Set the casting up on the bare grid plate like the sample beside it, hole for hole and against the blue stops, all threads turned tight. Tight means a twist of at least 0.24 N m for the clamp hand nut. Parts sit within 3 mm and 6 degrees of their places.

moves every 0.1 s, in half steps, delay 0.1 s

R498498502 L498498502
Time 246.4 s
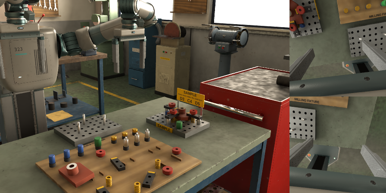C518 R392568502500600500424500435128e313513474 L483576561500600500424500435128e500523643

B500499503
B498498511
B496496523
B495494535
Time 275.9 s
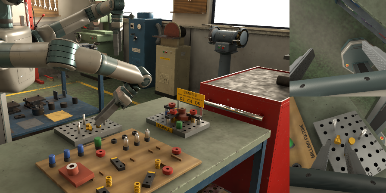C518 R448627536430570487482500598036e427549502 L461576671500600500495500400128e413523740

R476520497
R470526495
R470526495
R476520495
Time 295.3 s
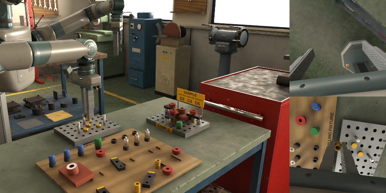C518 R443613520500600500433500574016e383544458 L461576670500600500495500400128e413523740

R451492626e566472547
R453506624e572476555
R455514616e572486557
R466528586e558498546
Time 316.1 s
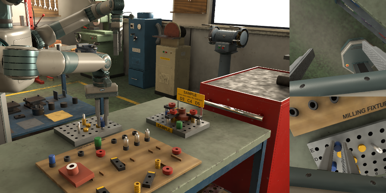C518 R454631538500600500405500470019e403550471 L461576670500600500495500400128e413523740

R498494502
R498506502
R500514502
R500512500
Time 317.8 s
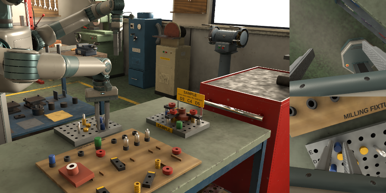C518 R455635538500600500405500469025e404552471 L461576670500600500495500400128e413523740

R494420490
R485400475500500500503e473452485
R470410443
R454434410
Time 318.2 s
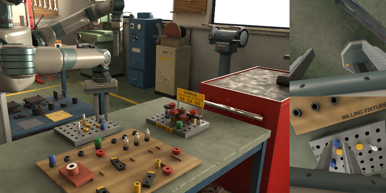C518 R454623537500600500405500469028e401547470 L461576670500600500495500400128e413523740

R441464386
R437480375500502500503
R437490375
R437494375
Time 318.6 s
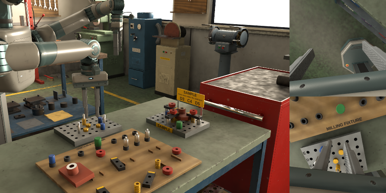C518 R445615519500600501405501469031e384546459 L461576670500600500495500400128e413523740

R437498377e390522455
R437500375e388520461
R437502375
R437506375498500502503
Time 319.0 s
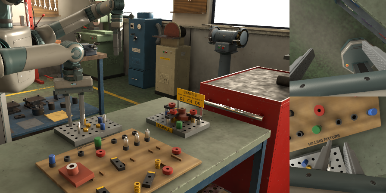C518 R435614497500600501405501470031e363550449 L461576670500600500495500400128e413523740

R439516378
R443528388
R456538418
R472544451
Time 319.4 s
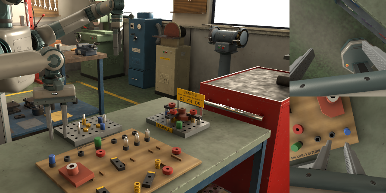C518 R424617476500600501405500470034e345556445 L461576670500600500495500400128e413523740

R487532481
hold
hold
hold
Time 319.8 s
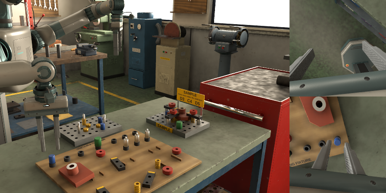C518 R421623469499600500405500470034e339559445 L461576670500600500495500400128e413523740

hold
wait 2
R500496504
hold
hold
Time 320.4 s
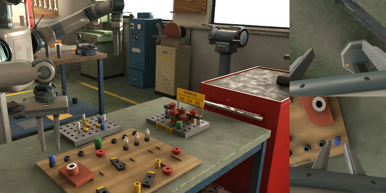C518 R421623469499600500405500470034e339559445 L461576670500600500495500400128e413523740

hold
R498512502
R498528504
R498544504
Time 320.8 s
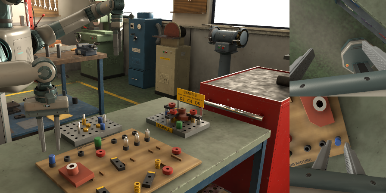C518 R421624469499600500405500470034e340559445 L461576670500600500495500400128e413523740

R498546502
R498540502
R498530502
R496518502
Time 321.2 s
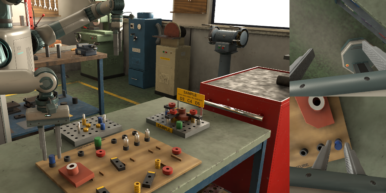C518 R421632470499600500405499470034e340560445 L461576670500600500495500400128e413523740

hold
hold
R498496500500500498476
hold
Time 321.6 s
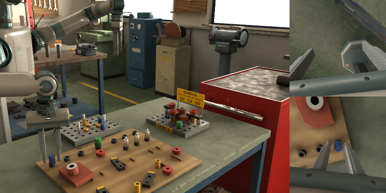C518 R421634470499600500405500470034e340560445 L461576670500600500495500400128e413523740

hold
hold
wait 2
R498482502
R498464502
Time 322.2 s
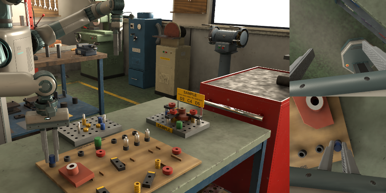C518 R421634469500600500405500470019e339560445 L461576670500600500495500400128e413523740

R498436504
R500414508
R509400530
R520402557
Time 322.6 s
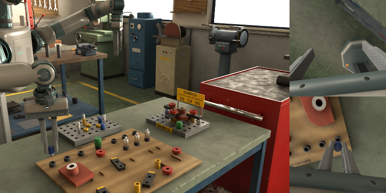C518 R421623470501600500405501470019e339559445 L461576670500600500495500400128e413523740

R530422587e575466511
R537446609e589462514
R541468618e597458520
R543482624
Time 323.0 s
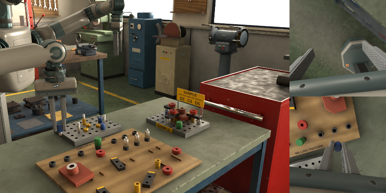C518 R427610485500600500405500470019e349554446 L461576670500600500495500400128e413523740

R543492626
R543498626
R543504626e610470543
R543510624e610476549
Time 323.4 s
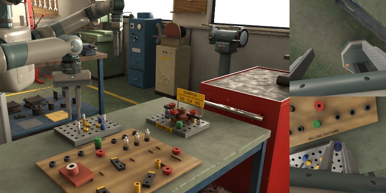C518 R435609506500600499405500470019e367548451 L461576670500600500495500400128e413523740

R539528616e604486552
R532548601e594498552
R521572567
R509586532
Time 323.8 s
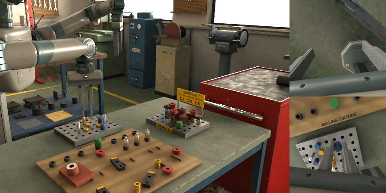C518 R442615526500600499405500470019e386545460 L461576670500600500495500400128e413523740

R500576508
R498556498
R498528498
hold
